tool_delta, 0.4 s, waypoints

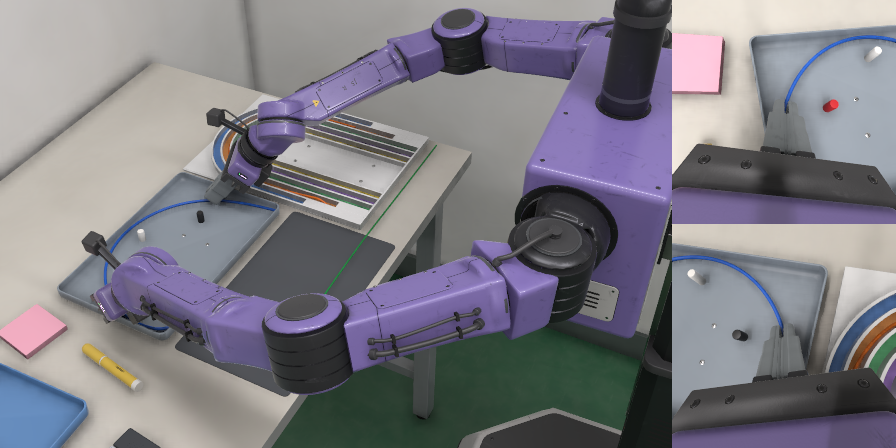R -260 993 1204, -64 76 7, 12 0 99, 3. L -391 993 949, -46 72 52, 75 0 66, 3. Base. Camera 1816, -3 67 75, 100 4 0

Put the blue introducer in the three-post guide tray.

R500500500500500500511 L499500500500500499511 B500500500
